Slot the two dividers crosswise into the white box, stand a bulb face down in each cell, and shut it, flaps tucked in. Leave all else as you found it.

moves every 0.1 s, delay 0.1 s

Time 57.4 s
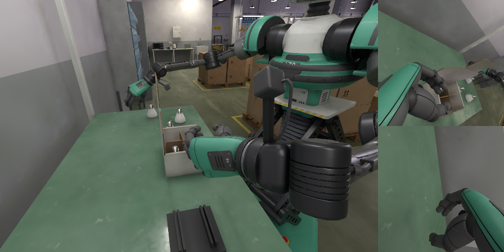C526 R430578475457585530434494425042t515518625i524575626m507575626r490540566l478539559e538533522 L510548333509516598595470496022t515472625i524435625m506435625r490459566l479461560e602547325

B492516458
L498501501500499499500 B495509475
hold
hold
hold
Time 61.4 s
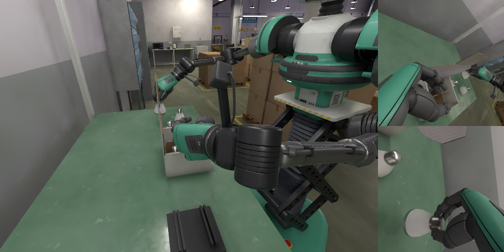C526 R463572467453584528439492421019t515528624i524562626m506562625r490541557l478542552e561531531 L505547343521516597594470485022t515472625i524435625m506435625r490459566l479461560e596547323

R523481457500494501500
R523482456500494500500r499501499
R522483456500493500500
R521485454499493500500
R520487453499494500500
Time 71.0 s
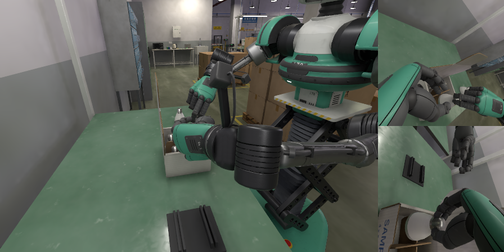C526 R506563382461592499476489404019t515528624i524561625m506563625r490542556l478542551e541550484 L505548343521516597594470485022t515472625i524435625m506435625r490459566l479461560e596548323

R500509503501492497500
R500516502
R501524500
R501531500
R500535500
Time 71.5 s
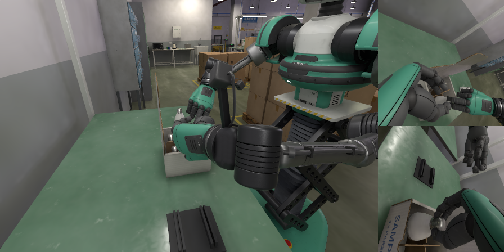C526 R506572383464593497484491402019t515528624i524561625m506563625r490542556l478542551e543551488 L505548343521516597594470485022t515472625i524435625m506435625r490459566l479461560e596548323

R501535500
R502532500e507506504
R501524500e505503503
R500516500e504503501
R500509500
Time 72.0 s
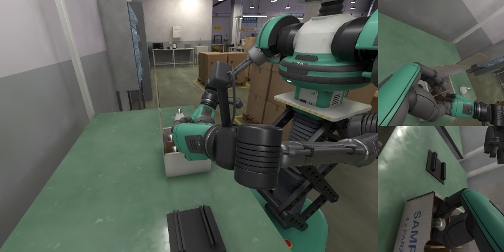C526 R506588383464593497484491402019t515528624i524561625m506563625r490542556l478542551e547556490 L505547343520516597594470485022t515472625i524435625m506435625r490459566l479461560e596547323

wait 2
R500499501t501511498i499495499m500496499
Rt500504500i500498500m500499500
R500498500t500499500i500501500m500501500
R500495500t500499500
R500485500t500498499i500502499m500502499
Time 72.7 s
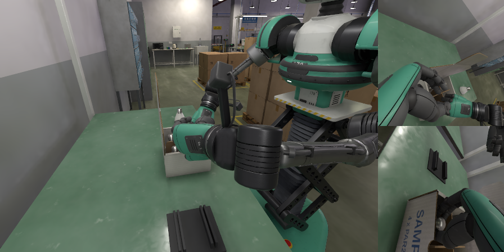C526 R506589383464593497484491402021t515527625i524562626m506564625r490542556l478542551e548556490 L505548343521516597594470485022t515472625i524435625m506435625r490459566l479461560e596547323

R500475501t500498500i500502500m500502500
R499473505t500495500i500507500m500506500r500499502l500499501
R497478512501501500500t500492500i500512500m500510500r501497503
R494487526502504500500t500494500r500498506l501498505
R492492538502506500500m500505500l501499503
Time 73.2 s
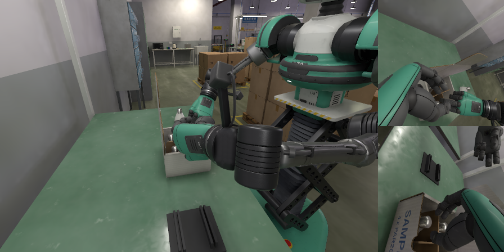C526 R506579386464593498484491402033t515521624i524569625m506570625r490541557l478541551e545553491 L505548343521516597594470485022t515472625i524435625m506435625r490459566l479461560e596547323

R491496547502508501500r500500503l501499506
R490496550502509501500r500500502
R490497551502509500500r500500502l500499504
R490498551503509500500r500500502l500500502
R489500551503509500500r500500502
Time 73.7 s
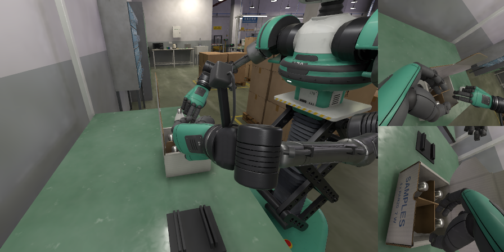C526 R501576410463593505470494405042t514518624i524575625m506575625r490540563l479539558e550547510 L505547343521516597594470485022t515472625i524435625m506435625r490459566l479461560e596547323

R489501550503510500500r500500502
R489502550503510500500
R490502551503510500500
R490502551502511499500
R490503550502511499500
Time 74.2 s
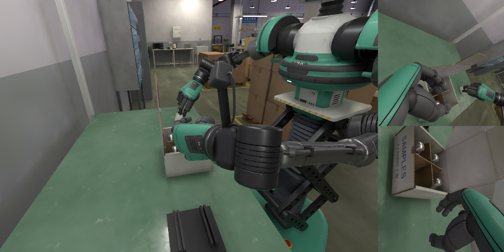C526 R495576438465592516453498412042t514518624i524575625m506575625r490540566l478539559e559535528 L505548343521516597594470485022t515472625i524435625m506435625r490459566l479461560e596547323

R489504550503511500500
R489504550503512500500
R489505550502512500500
R490505548502511500500
R492504539502509500500
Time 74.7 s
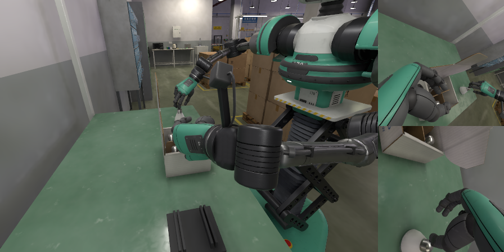C526 R490579466471592526435501424042t514518624i524575625m506575625r490540566l478539559e568516539 L505548343520516597594470485022t515472625i524435625m506435625r490459566l479461560e596547323

R494502528501507500500
R496501515501504500500
hold
R501500500
hold
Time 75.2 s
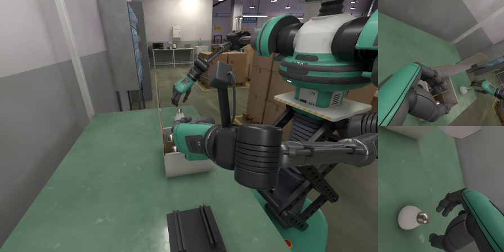C526 R487580479474591531427502432042t514518624i524575625m506575625r490540566l478539559e570508541 L505548343521516597594470485022t515472625i524435625m506435625r490459566l479461560e596547323

R500501500t501503500i500498500m500498500
R499506497t501505500i500496500m500496500
R498511495t500505500i500496500m500496500
R499516495t500505500i500496500m500496500
R499519497t500504500i500496500m500496500
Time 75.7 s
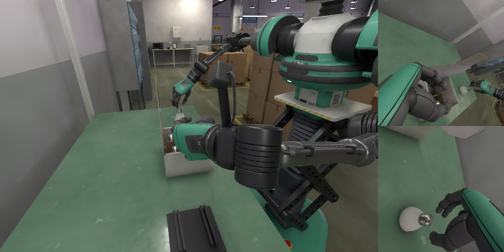C526 R487582478474591531427502431035t515522624i524572625m506572625r490540566l478539559e570511541 L505548343521516597594470485022t515472625i524435625m506435625r490459566l479461560e596547323

R500517498t500504500i500496500m500496500
R500512499t500504500i500496500m500496500
R500506500t500504500i500496500m500496500
Rt500504500i500496500m500496500
Rt500502500i500496500m500496500
